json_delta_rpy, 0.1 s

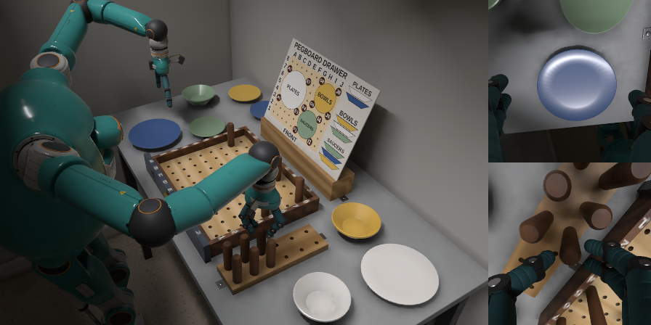R 487 -378 115, -1 0 -100, -74 67 1, 31, tips 0 -25 146, 12 24 147, -12 24 146. L 374 316 166, 0 0 -100, 0 -100 0, 126, tips 0 75 145, 12 -74 147, -12 -74 147. Base. Camera 199 -1130 974, 24 74 -62, 95 -32 -2

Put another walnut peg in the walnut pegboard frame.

{"right": {"position": {"x": -0.7, "y": 0.4, "z": -2.1}}}
